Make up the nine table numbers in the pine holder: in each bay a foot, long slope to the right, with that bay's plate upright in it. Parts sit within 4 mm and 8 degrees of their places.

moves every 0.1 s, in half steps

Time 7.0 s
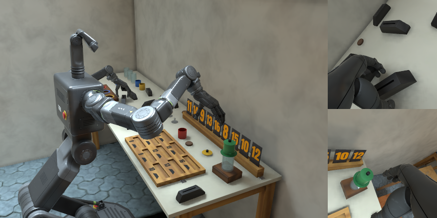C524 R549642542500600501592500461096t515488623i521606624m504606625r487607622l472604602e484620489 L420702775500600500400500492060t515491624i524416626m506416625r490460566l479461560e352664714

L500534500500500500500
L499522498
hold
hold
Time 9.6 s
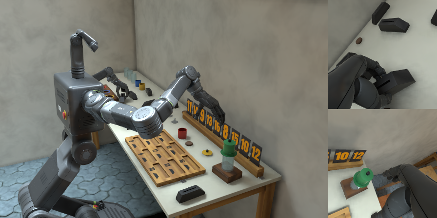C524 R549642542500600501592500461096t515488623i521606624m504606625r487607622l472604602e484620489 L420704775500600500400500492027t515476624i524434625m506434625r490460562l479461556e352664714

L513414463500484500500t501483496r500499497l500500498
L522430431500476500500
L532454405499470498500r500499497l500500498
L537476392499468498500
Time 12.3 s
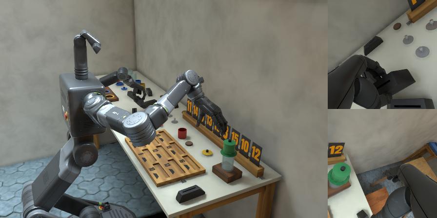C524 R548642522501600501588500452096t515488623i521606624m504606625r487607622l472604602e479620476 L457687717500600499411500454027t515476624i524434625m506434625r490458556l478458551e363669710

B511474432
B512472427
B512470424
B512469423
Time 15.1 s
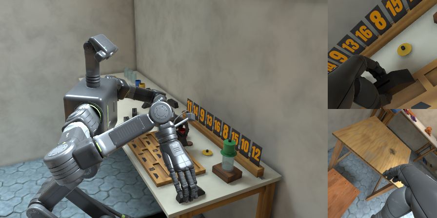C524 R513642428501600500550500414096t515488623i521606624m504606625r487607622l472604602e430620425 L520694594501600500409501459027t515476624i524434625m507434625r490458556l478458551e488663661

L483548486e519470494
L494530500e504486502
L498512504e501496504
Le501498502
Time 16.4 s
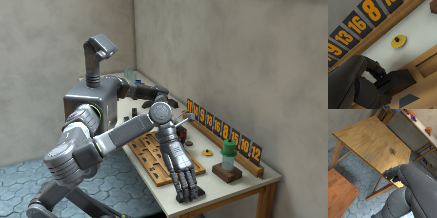C524 R513642428501600501550500414096t515488623i521606624m504606625r487607622l472604602e430620425 L518701592499600501410500457027t515476624i524434625m507434625r490458556l478458551e492657660

L500514503
L500512503
hold
L500506500
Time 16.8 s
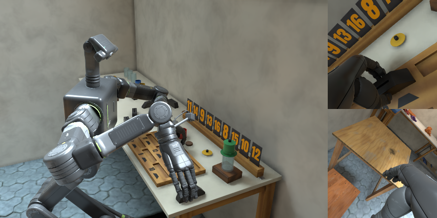C524 R513642428501600501550500414096t515488623i521606624m504606625r487607622l472604602e430620425 L518703592500600501410500457027t515476624i524434625m507434625r490458556l478458551e492658660

hold
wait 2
L498502501
L498488501
L501474502e510478499
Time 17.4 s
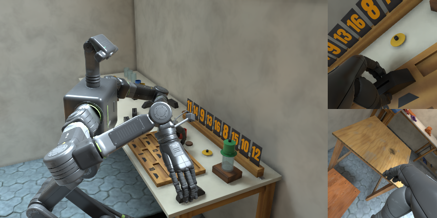C524 R513642428501600501550500414096t515488623i521606624m504606625r487607622l472604602e430620425 L518703592499600501410500457027t515476624i524434625m507434626r490458556l478458551e492658660

L501474502t503483496m499508497e510476499
Le506484500
L497496503
hold
hold
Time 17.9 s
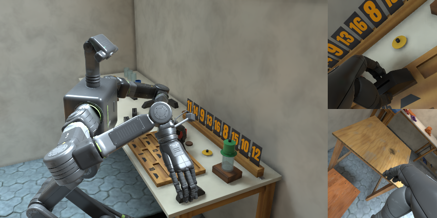C524 R513642428501600501550500414096t515488623i521606624m504606625r487607622l472604602e430620425 L518700592499600501410500457027t516476624i524434625m506434625r490458556l478458551e493654660

hold
L500502500503502503500
L501504502505506506500e507486499
L500506503
L500506503e506482500
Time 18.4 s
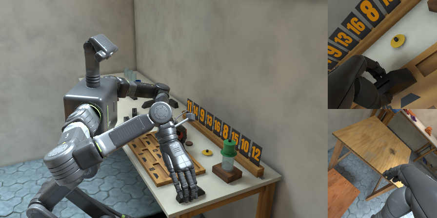C524 R513642428501600501550500414096t515488623i521606624m504606625r487607622l472604602e430620425 L518700592497600504409498460027t516476624i524434625m506434625r490458556l478458551e494653659

L498510501
L500510503t500483495
L498514501
L498512501
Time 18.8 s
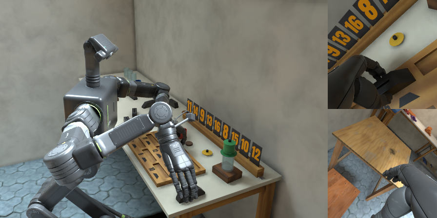C524 R513642428501600501550500414096t515488623i521606624m504606625r487607622l472604602e430620425 L518703592497600504409498459027t516476624i524434625m506434625r490458556l478458551e494652659

L498508501
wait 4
Lt501487497i499507498m500506498
Lt500496499i500502499m500502499
Lt500501500i500499500m500499500
Lt500501500i500499500m500499500
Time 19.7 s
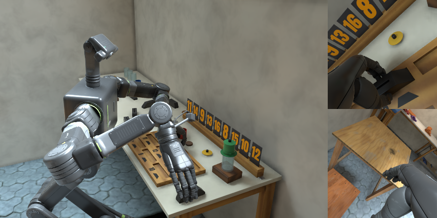C524 R513642428501600501550500414096t515488623i521606624m504606625r487607622l472604602e430620425 L518704592497600504409498459029t516477624i524433625m506433625r490458556l478458551e494653659

Lt500501500i500498500m500498500
L500494503t500502500i500497500m500497500
L500478503t500505500i500493500m500493500r500501501l500501501
L500460506t500509500i500490500m500490500r500503503e510464505
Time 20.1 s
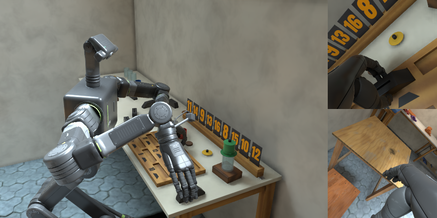C524 R513642428501600501550500414096t515488623i521606624m504606625r487607622l472604602e430620425 L518703592497600504409498459035t515480624i524430625m506430626r490458556l478459551e494652659

L499442527t500506500r500502506l501502505e501446526
L499436554t500502500l501501504e478452551
L496450585e445466581
L496470609498498501500r500500502l501501503e418468599
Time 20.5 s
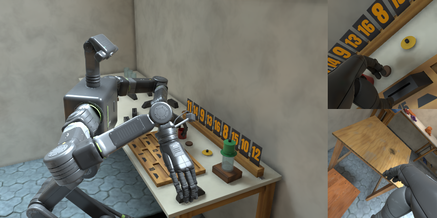C524 R513642428501600501550500414096t515488623i521606624m504606625r487607622l472604602e430620425 L518692602497600503409498460049t515485624i524422625m506422626r490460562l479460555e490643669

L496490622r500500502e398470603
L496496625499498498500r500500502l500501503e386470592
L496498622499498498500r500500502l500500502
L496498619r500500502
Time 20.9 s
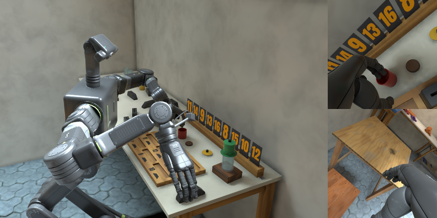C524 R513642428501600501550500414096t515488623i521606624m504606625r487607622l472604602e430620425 L517691626497600502409498458048t515485624i524422625m506422626r490460564l479461558e467637688

L498500620500498500500
L498500620500496500500l500500501
L496500622
L496498622499498498500
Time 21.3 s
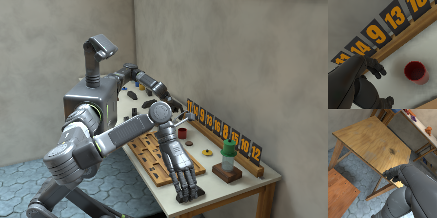C524 R513642428501600501550500414096t515488623i521606624m504606625r487607622l472604602e430620425 L516691650496600502410498457048t515485624i524421625m506422626r490460566l479461560e443631697

L496498622500498497500
L498498620
L498500620499498498500e431482499
L498500620499496498500e442488497
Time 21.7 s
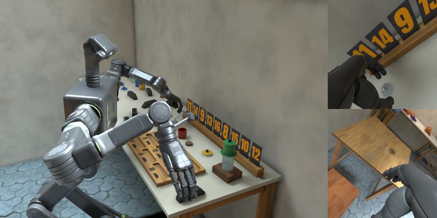C524 R513642428501600501550500414096t515488623i521606624m504606625r487607622l472604602e430620425 L515691674497600501410498456048t515485624i524421625m506422626r490460566l479461560e426625699

L498500620
L498498620
L498500618500498500500
L498498618
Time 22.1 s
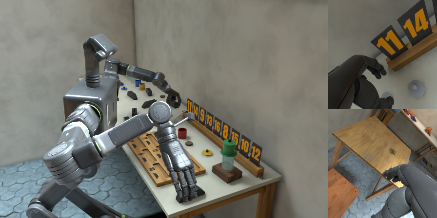C524 R513642428501600500550500414096t515488623i521606624m504606625r487607622l472604602e430620425 L515691696498600501411499454048t515485624i524421625m506422626r490460566l479461560e418623698

L498500618499496498500
L499498619e503504500
L499498619e513512502
L498500618502498499500
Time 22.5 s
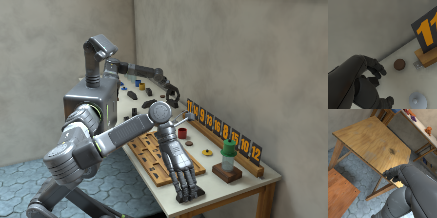C524 R513642428501600500550500414096t515488623i521606624m504606625r487607622l472604602e430620425 L514691723498600499412498453048t515485624i524421625m506422626r490460566l479461560e418624698

L498500618
L498504618502498499500
L500510613
L497520605500498500500
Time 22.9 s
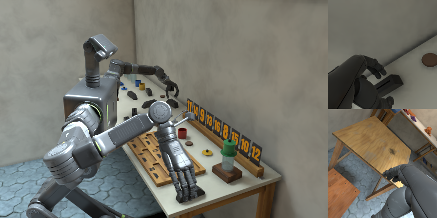C524 R513642428501600500550500414096t515488623i521606624m504606625r487607622l472604602e430620425 L514692747499600499413499452048t515485624i524421625m506422626r490460566l479461560e426627699

L499530572
L499534535
L499524511503500500500
hold
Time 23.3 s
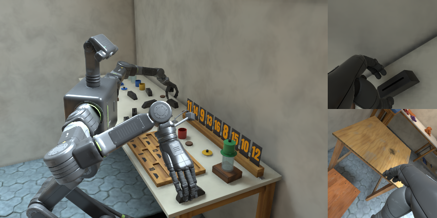C524 R513642428501600500550500414096t515488623i521606624m504606625r487607622l472604602e430620425 L513698757499600499413499451048t515485624i524421625m506422626r490460566l479461560e435629699

hold
hold
hold
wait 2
L502496496
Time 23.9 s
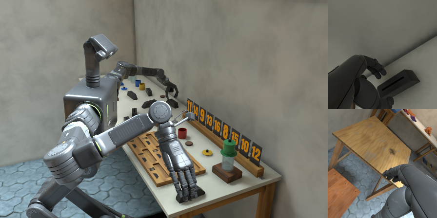C524 R513642428501600500550500414096t515488623i521606624m504606625r487607622l472604602e430620425 L513698757499600500413499451048t515485624i524421625m506422626r490460566l479461560e435629699

hold
hold
hold
L506508498
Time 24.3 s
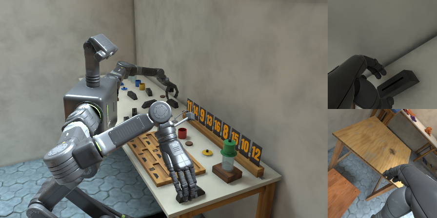C524 R513642428501600500550500414096t515488623i521606624m504606625r487607622l472604602e430620425 L513698757500600500413499451048t515485624i524421625m506422626r490460566l479461560e434629699

L510516497
L509526498
L504530499
L502532499
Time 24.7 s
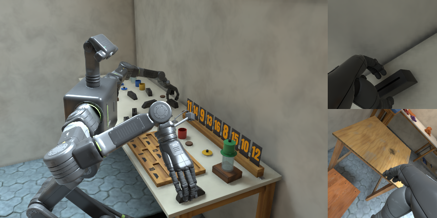C524 R513642428501600500550500414096t515488623i521606624m504606625r487607622l472604602e430620425 L515704757499600500413499451048t515485624i524421625m506422626r490460566l479461560e437630698

L500528497
L499518498502500499500
hold
hold
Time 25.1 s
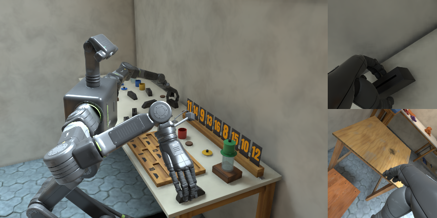C524 R513642428501600500550500414096t515488623i521606624m504606625r487607622l472604602e430620425 L515707757500600500413500451048t515485624i524421625m506422626r490460566l479461560e439631698

hold
Lt500495500i500505500m500505500
hold
Li500505500m500505500
Lt499496500i500505500m500505500
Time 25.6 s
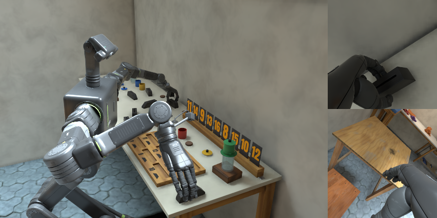C524 R513642428501600500550500414096t515488623i521606624m504606625r487607622l472604602e430620425 L515707756500600500413500451039t516480624i524427625m506427625r490460566l479461560e439631698

Li500505500m500505500
Lt500497500i500505500m500505500
Lt500497500i500505500m500506500
Lt500496500i500505500m500506500
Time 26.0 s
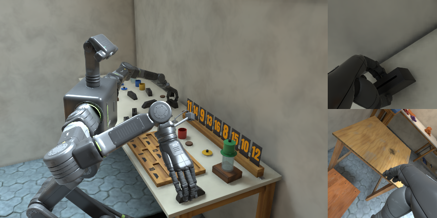C524 R513642428501600500550500414096t515488623i521606624m504606625r487607622l472604602e430620425 L515707757500600500413500451030t515478624i524432626m506433626r490460566l479461560e439631698

Lt500501500i500506500m500501500
Lt500496499i499502499m500502498
Lt501488498i499504499m500504498r500500498l500499498
Lt502481496i499505498m500508497r500500497l501500497
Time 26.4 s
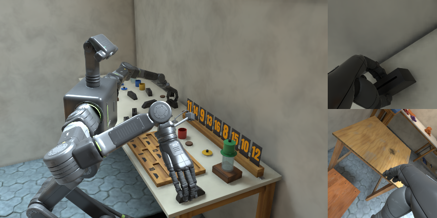C524 R513642428501600500550500414096t515488623i521606624m504606625r487607622l472604602e430620425 L515707757500600500413500451028t515477624i524434626m507434625r490460565l478461559e439631698

L500488500i499507498l501499497
L500472500t502482496i499509498m499510497r500500497l501499497
L502444493500502500500r500500497
L502418480500506500500l500500498
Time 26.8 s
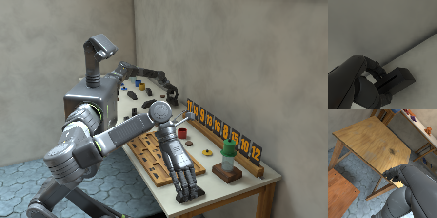C524 R513642428501600500550500414096t515488623i521606624m504606625r487607622l472604602e430620425 L515700756500600500412500452027t515476624i524434626m506434625r490460561l479460555e436630698

L499414459500514500500r500500497l500500498
L498432430500524500500
L500458413500534500500t501482495i499509497m500509497r500499497l500499498e448490500
L500478408500540500500e457498499
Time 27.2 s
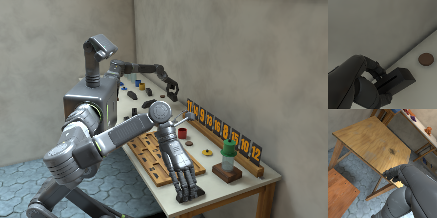C524 R513642428501600500550500414096t515488623i521606624m504606625r487607622l472604602e430620425 L515688744500600501406500465027t515476624i524434626m506434625r491460559l479460553e426626699

L500492411498540501500
L501498412498540501500r499499499l500499498
L501498409498542501500
L501498409497542500500
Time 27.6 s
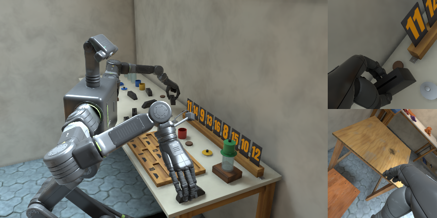C524 R513642428501600500550500414096t515488623i521606624m504606625r487607622l472604602e430620425 L514688727500600501400500493027t515476624i524434625m507434626r490459557l478458551e420626698

L501498412499540498500r500499499
L501498412500540500500
L501500412498540501500
L500498413498540501500
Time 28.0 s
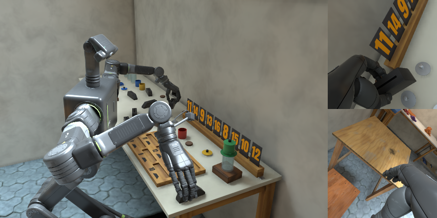C524 R513642428501600500550500414096t515488623i521606624m504606625r487607622l472604602e430620425 L514688707500600500403500525027t515476624i524434625m507434626r490458556l478458551e418626698

L501498412498540501500
L501498412500540500500
L501498412499540498500
L501498412498540501500
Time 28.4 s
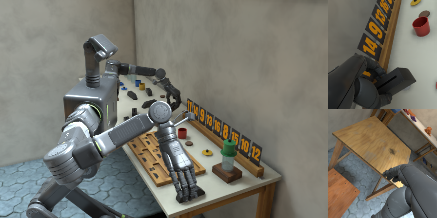C524 R513642428501600500550500414096t515488623i521606624m504606625r487607622l472604602e430620425 L514687689500600500414500551027t515476624i524434625m507434626r490458556l478458551e419626698

L500498413498540501500e518512503
L500500413500540500500
L501498412499540498500
L500500411498540501500
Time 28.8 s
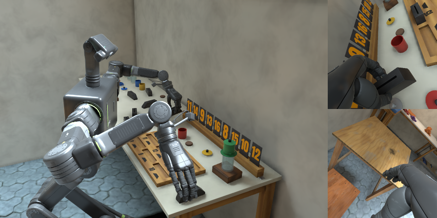C524 R513642428501600500550500414096t515488623i521606624m504606625r487607622l472604602e430620425 L514687671500600500432500573027t515476624i524434625m507434626r490458556l478458551e424628699

L501498412498540501500
L500500413500540500500
L501498415500540500500
L500498413500540500500
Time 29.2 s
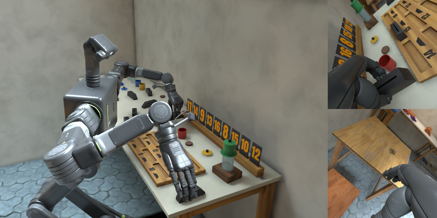C524 R513642428501600500550500414096t515488623i521606624m504606625r487607622l472604602e430620425 L514688656500600500451500587027t515476624i524434625m507434626r490458556l478458551e432629699

L501498412498540501500
L501500412498540501500
L500498413500540500500
L500498413500540500500
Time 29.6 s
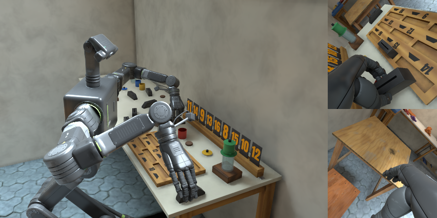C524 R513642428501600500550500414096t515488623i521606624m504606625r487607622l472604602e430620425 L514688636500600501481499598027t515476624i524434625m507434626r490458556l478458551e445630697

L500498413499540498500
L500500413497540500500e574504476
L500498413498540501500e577504471
L500498413500540500500e582502464
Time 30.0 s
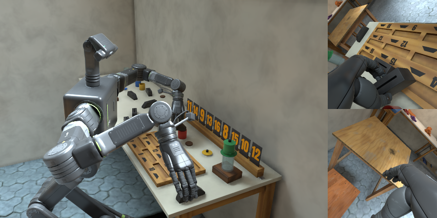C524 R513642428501600500550500414096t515488623i521606624m504606625r487607622l472604602e429620425 L514687621500600500506500600027t515476624i524434625m507434626r490458556l478458551e460631692

L500500413500540500500
L500498413500540500500
L500496413500538500500
L498498415499538498500
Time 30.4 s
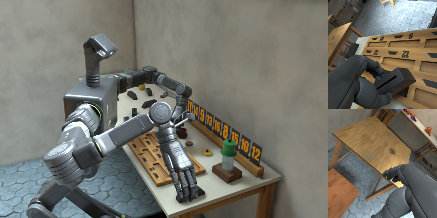C524 R513642428501600500550500414096t515488623i521606624m504606625r487607622l472604602e430620425 L514688601500600500537500593027t515476624i524434625m507434626r490458556l478458551e477633683

L498498415499540498500e576502435
L498498415500540500500
L498498415500540500500
L498498415500540500500
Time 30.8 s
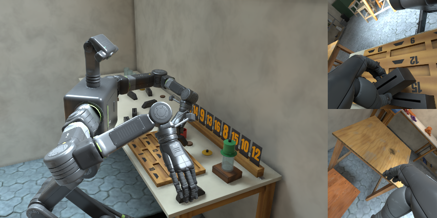C524 R513642428501600500550500414096t515488623i521606624m504606625r487607622l472604602e430620425 L514688583500600500561500579027t515476624i524434625m507434626r490458556l478458551e492634668

L498498415497540500500e563504407
L498498415499540498500e556502402
L498500415500540500500e549502397
L498504415500538500500e543506393
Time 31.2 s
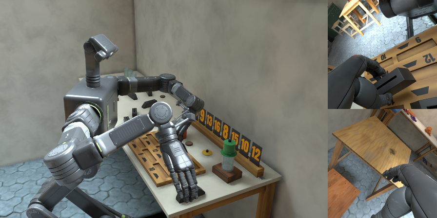C524 R513642428501600501550500414096t515488623i521606624m504606625r487607622l472604602e430620425 L514688568500600500579500561027t515476624i524434625m507434626r490458556l478458551e504635649

L498516415500536500500e534512389
L497534416499530498500e526520391
L497546432499520498500
L497548463499510498500
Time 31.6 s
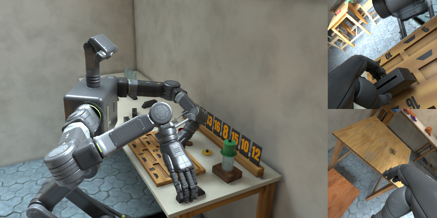C524 R513643428501600501550500414096t515488623i521606624m504606625r487607622l472604602e430620425 L514695550500600500590500543027t515476624i524434625m507434626r490458556l478458551e509639628

L499534490
L500516503
hold
hold
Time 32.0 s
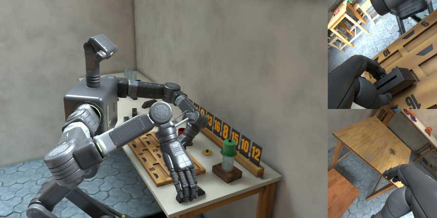C524 R513642428501600500551500414096t515488623i521606624m504606625r487607622l472604602e430620425 L514699549500600500591500542027t515476624i524434625m507434626r490458556l478458551e509642626

hold
hold
L497496503
L497496505
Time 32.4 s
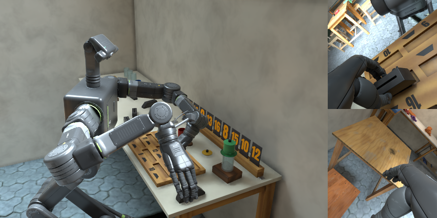C524 R513642428501600501550500414096t515488623i521606624m504606625r487607622l472604602e430620425 L514699549500600500591500542027t515476624i524434625m507434626r490458556l478458551e509641626

L495496507
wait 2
L498498501
hold
L497500503
L494504505498502501500
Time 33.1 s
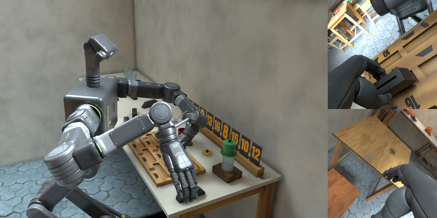C524 R513642428501600501550500414096t515488623i521606624m504606625r487607622l472604602e430620425 L514699550500600500591500542027t515476624i524434625m507434626r490458556l478458551e509642627

L492506506498504501500
L497508505
L498508504
L498510501
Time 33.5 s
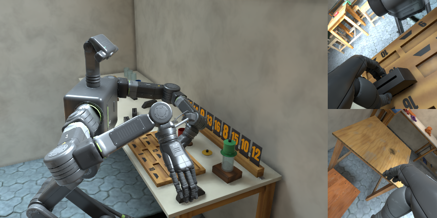C524 R513642428501600501550500414096t515488623i521606624m504606625r487607622l472604602e430620425 L513701550499600499591501541027t515476624i524434625m507434626r490458556l478458551e508643627

L498512501
L498514501
L497512503
Lt501482495i499507498r500499500
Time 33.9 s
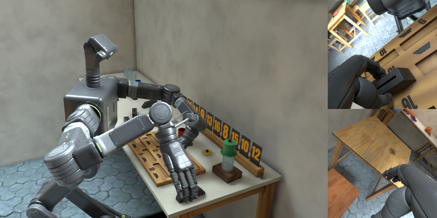C524 R513642428501600501550500414096t515488623i521606624m504606625r487607622l472604602e430620425 L513704550499600499591501541027t515477624i524435625m506435626r490458556l478458551e508644627

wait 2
Lt501484496m499507497
L498498501t500494499i500503499m500503499
Lt500501500i500499500m500499500
Li500499500
Lt500502500i500498500m500498500
L498494501t500502500i500498500m500498500
L498480501t500504500i500495500m500495500
